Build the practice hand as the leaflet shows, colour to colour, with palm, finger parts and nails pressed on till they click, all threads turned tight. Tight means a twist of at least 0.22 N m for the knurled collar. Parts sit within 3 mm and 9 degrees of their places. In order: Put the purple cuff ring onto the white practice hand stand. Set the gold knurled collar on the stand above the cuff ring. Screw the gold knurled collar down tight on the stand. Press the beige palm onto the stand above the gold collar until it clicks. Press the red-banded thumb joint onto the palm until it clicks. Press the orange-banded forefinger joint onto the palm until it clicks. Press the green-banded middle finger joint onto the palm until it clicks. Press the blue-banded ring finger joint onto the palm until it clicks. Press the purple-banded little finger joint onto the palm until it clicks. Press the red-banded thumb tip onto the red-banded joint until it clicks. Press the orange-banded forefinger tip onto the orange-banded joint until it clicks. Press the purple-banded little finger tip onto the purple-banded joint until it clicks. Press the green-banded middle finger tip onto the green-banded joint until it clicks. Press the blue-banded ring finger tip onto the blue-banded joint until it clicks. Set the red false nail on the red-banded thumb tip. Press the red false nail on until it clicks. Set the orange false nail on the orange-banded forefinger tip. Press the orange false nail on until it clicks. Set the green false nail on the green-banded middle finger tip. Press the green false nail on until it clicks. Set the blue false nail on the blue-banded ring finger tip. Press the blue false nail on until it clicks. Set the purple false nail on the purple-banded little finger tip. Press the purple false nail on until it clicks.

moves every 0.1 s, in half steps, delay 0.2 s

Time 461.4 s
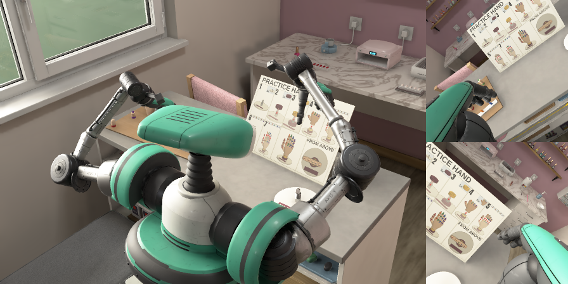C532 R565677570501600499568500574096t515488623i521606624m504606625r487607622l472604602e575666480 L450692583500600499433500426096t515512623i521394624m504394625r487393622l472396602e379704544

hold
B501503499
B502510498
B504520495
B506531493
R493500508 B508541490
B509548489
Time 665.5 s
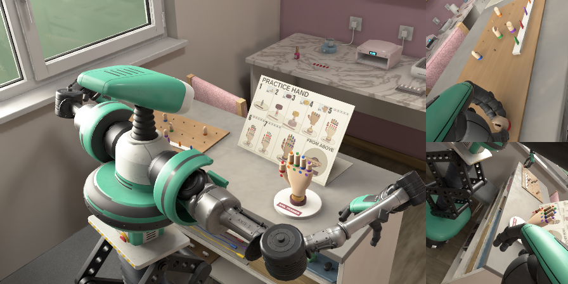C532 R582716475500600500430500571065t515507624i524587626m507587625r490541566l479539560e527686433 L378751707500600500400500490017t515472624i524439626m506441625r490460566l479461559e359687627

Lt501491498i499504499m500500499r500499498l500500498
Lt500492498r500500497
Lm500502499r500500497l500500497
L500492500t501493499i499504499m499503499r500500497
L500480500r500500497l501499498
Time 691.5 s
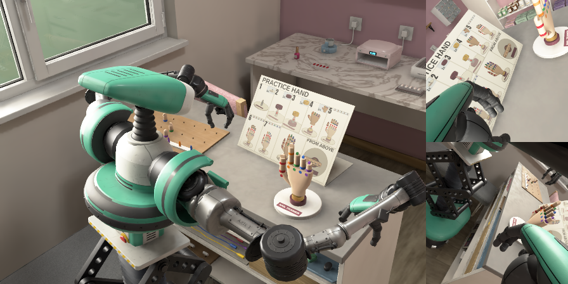C532 R582716475500600500430500571065t515507624i524587626m507587625r490541566l479539560e527686433 L489714626501600499400501505033t514477625i523429626m507430625r490459566l478461559e380681639

L422536576501536502500
L422538576501536502500
L422538576500536503500
L422540576500536503500
L423540575501536502500
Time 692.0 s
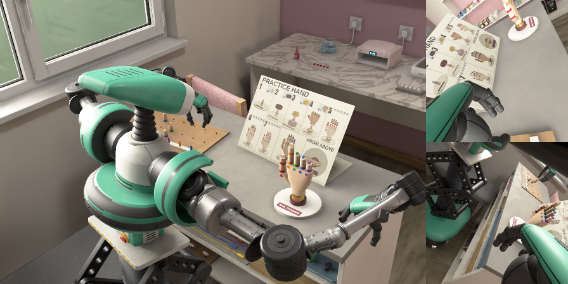C532 R582716475500600500430500571065t515507624i524587626m507587625r490541566l479539560e527686433 L470723646501600499407501537033t514477625i523429626m507430625r490459566l478461559e367684633

L423540575501536502500
L422540576502536503500
L423540575502536503500
L425542574502536503500
L430546567501534502500
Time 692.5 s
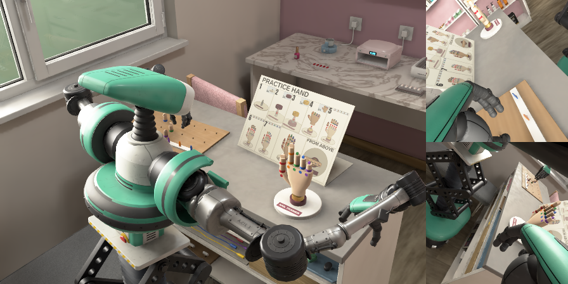C532 R582716475500600500430500571065t515507624i524587626m507587625r490541566l479539560e527686433 L450733666500600499423501564033t514477625i523429626m507430625r490459566l478461559e368686634

L451556548501524502500
L474562526502512503500e521506512
L491554509e512502506
L498538501
L500520500
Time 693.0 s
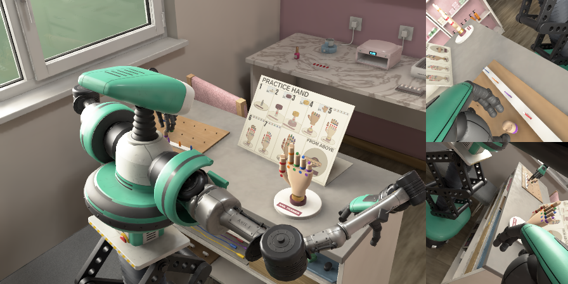C532 R582716475500600500430500571065t515507624i524587626m507587625r490541566l479539560e527686433 L438747679500600499438501578033t514477625i523429626m507430625r490459566l478461559e374687637

hold
L500500500
hold
L499500498500502500500t501496500i500505500m500503500
L502500496500508500500t501494500i500507500m500505500
L503500493500512500500t500494500i500507500m500505500
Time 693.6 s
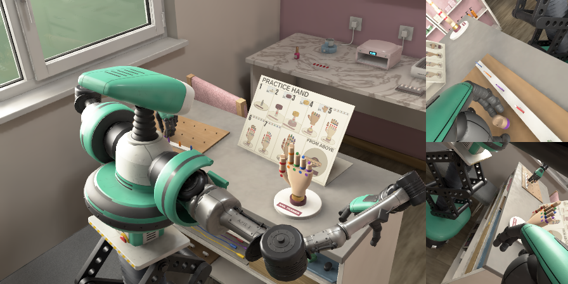C532 R582716475500600500430500571065t515507624i524587626m507587625r490541566l479539560e527686433 L438751679500600500438500579031t515476625i523430626m507430625r490459566l478461559e374688637

L502500496500510500500t500495500i500507500m500505500
Lt500495500i500507500m500505500
Lt500495500i500507499m500505500
Lt500495500i500508499m500505500
Lt500500499i500502499m500505500
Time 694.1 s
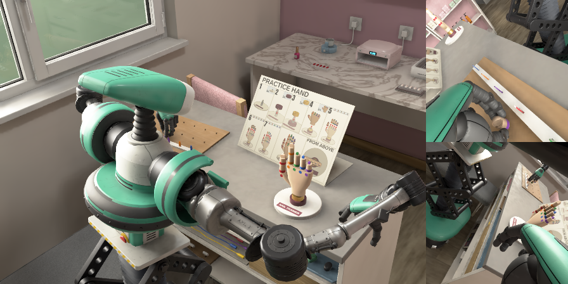C532 R582716475500600500430500571065t515507624i524587626m507587625r490541566l479539560e527686433 L438751678500600500443500582014t515469625i524441626m507439625r490459566l478461559e375688638

Lm500506500
Lm500506499
Lt501494499i499504499m500501499
Lt501488498i499505499m499501499r500500499l500499499
Li499505499m499501499r500500497l501500497
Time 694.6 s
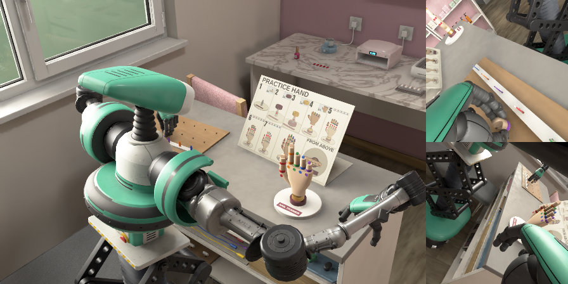C532 R582716475500600500430500571065t515507624i524587626m507587625r490541566l479539560e527686433 L438751678500600500443500582012t515471624i524443625m507444626r490459566l478461559e375688638

Li499506498m499503498l501499497
L500496500m500504498r500500497
L500486500i499507498r500500497l501500498
L502470496500498500500t501490497l500500498
L514454485500494500500r500500497l500500498
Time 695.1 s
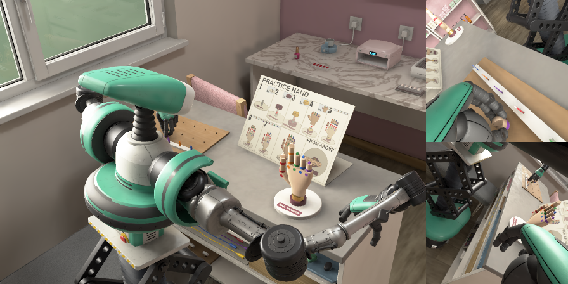C532 R582716475500600500430500571065t515507624i524587626m507587625r490541566l479539560e527686433 L438750678500600500443500582010t514468625i524443626m506443625r490459562l479460556e375688638

L531444471499490498500l500500498
L553446450499482498500r500499497l500499498
L571450434499476498500t502489497l500499498
L578452427500472500500i498507497m500504498
L579452426499472498500t502488497i498508497m500505498r499499499l500499499
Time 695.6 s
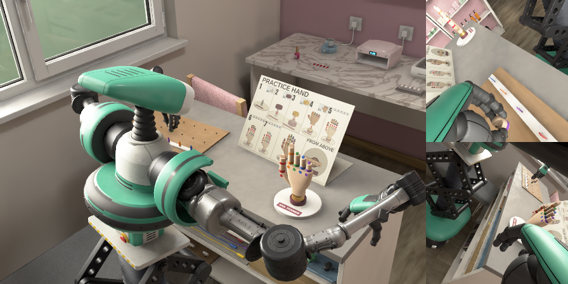C532 R582716475500600500430500571065t515507624i524587626m507587625r490541566l479539560e527686433 L448737668500600500434500575010t514468624i525443626m506443625r490459558l479459552e371686635

L578454424499472498500l500499499
L580454423499472498500r500499499
L581454424500472497500t502487496r500499499
L579454426500472497500e519486513
L578454424499472498500
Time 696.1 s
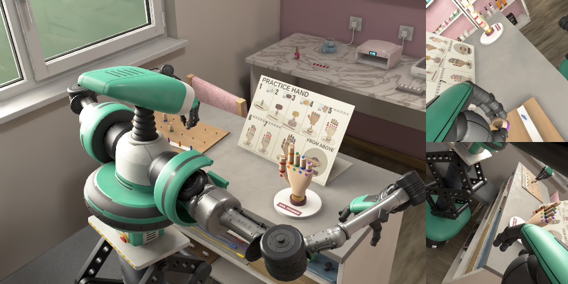C532 R582716475500600500430500571065t515507624i524587626m507587625r490541566l479539560e527686433 L468725648499600500417499556010t514468625i524443626m507443625r490457556l478458551e371685636

L580454423499472498500
L580456423499472498500
L580456423499472498500
L580458423500472497500e564474520
L580460420500472497500e576464517
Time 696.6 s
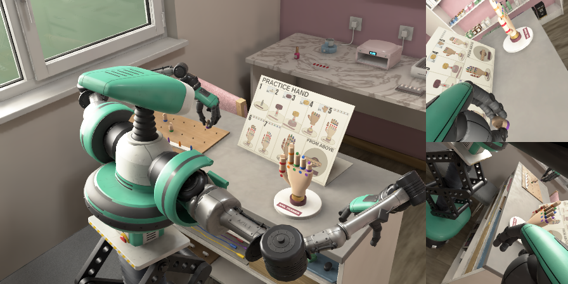C532 R582716475500600500430500571065t515507624i524587626m507587625r490541566l479539560e527686433 L488714628499600500406499534010t514468624i524443626m507443625r490457556l478458551e383680641

L580462420499472498500e585458512
L580462420499472498500
L580464423499472498500
L582464422499470498500
L582466422502470499500e608446476
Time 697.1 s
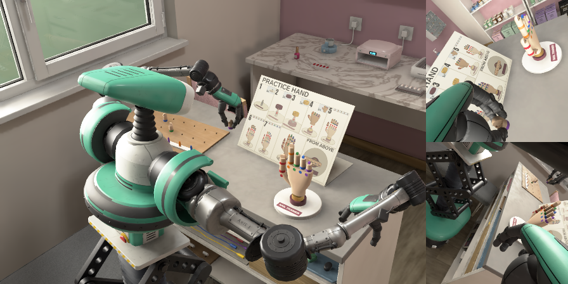C532 R582716475500600500430500571065t515507624i524587626m507587625r490541566l479539560e527686433 L508705607499600500400499510010t514468624i524443626m507443625r490457556l478458551e406670643

L580468420502470499500e608444464
L580470420500470497500e607448453
L583470420499468498500e609450439
L583472420499470498500
L583470420500470497500
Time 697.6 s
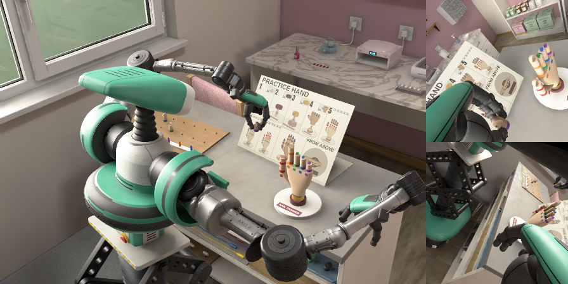C532 R582716475500600500430500571065t515507624i524587626m507587625r490541566l479539560e527687433 L529697586499600500402499482010t514468624i524443626m507443625r490457556l478458551e435657632

L582472422500470497500
L582472422500470497500e587470395
L582472419500470497500
L582472422502472499500
L573490427502474499500
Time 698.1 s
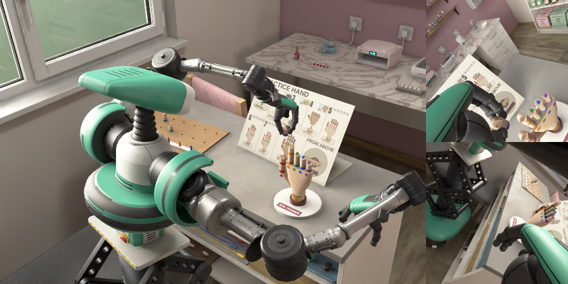C532 R582716475500600500430500571065t515507624i524587626m507587625r490541566l479539560e527687433 L550690565500600500410499457010t514468624i524443626m507443625r490457556l478458551e459649607

L562514438500476497500
L538548463
L516572488
L504570505t503488496
L499550506
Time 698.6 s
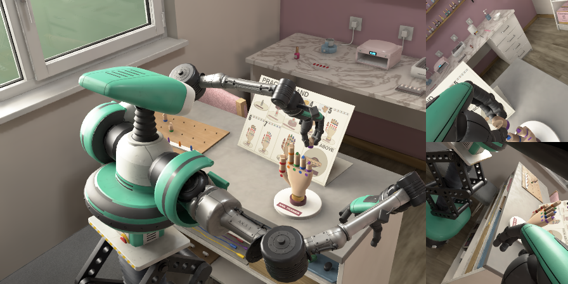C532 R582716475500600500430500571065t515507624i524587626m507587625r490541566l479539560e527687433 L563697551499600500418500443010t514468624i524443626m507443625r490457556l478458551e471655587

L498526501e507518510
hold
hold
hold
hold
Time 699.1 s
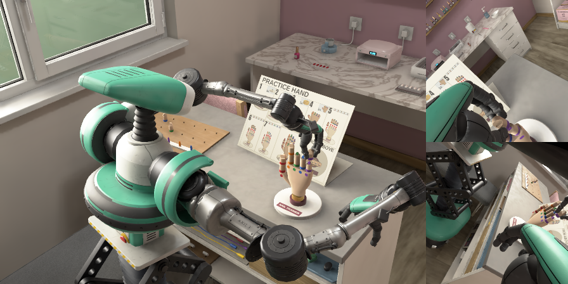C532 R582716475500600500430500571065t515507624i524587626m507587625r490541566l479539560e527687433 L563704552500600500418500443010t515468624i524443626m507443625r490457556l478458551e472659589

hold
L498500501500498500500
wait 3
L498502501499494498500t503482495i497511496m499508496
L497506502498486494500t503477493i497514495m499510495
L497508502498482494500t503477492e506514501
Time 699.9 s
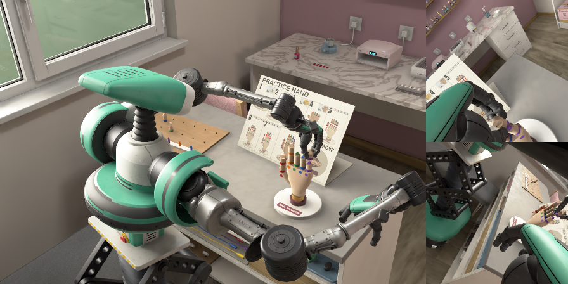C532 R582716475500600500430500571065t515507624i524587626m507587625r490541566l479539560e527687433 L562704552500600500418500442010t515468624i524443626m507443625r490457556l478458551e472659589

L497508502498484494500i497514494e508518501
L498508501498490497500i496514494
L498506501
L498506501
L499506498
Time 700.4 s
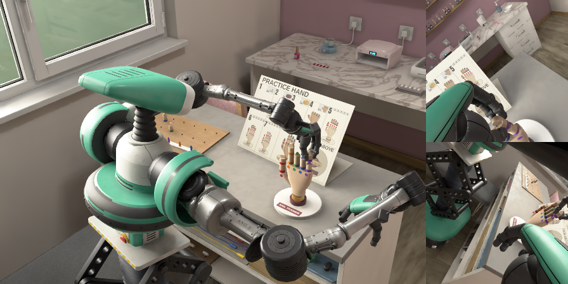C532 R582716475500600500430500571065t515507624i524587626m507587625r490541566l479539560e527687433 L562706552504600498426502433009t514467624i524443626m506444625r490457556l478458551e473661590

L500506500
L500508500
hold
hold
hold
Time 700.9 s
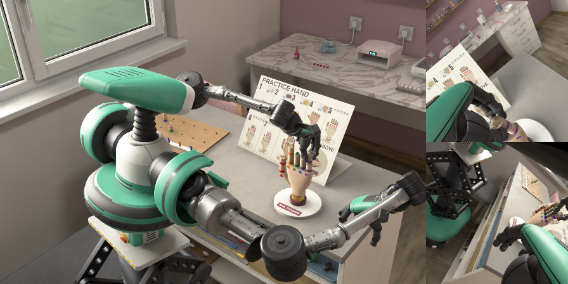C532 R582716475500600500430500571065t515507624i524587626m507587625r490541566l479539560e527687433 L562708552505600498426502433009t514467624i524443626m506444625r490457556l478458551e473662590

L500508500
L500512500501498502500
L500514500
L500516500
L500518500
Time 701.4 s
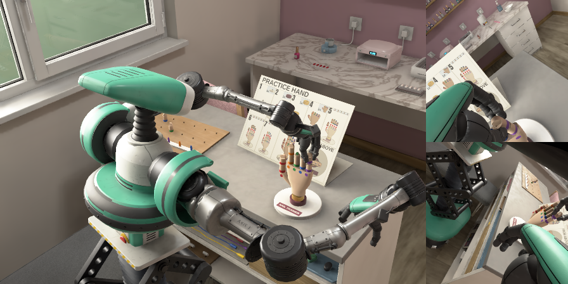C532 R582716475500600500430500571065t515507624i524587626m507587625r490541566l479539560e527687433 L562708552504600499427502432009t514467624i524443626m506444625r490457556l478458551e473662589

L500520500
L500522500
L500520500
Le505516504
hold
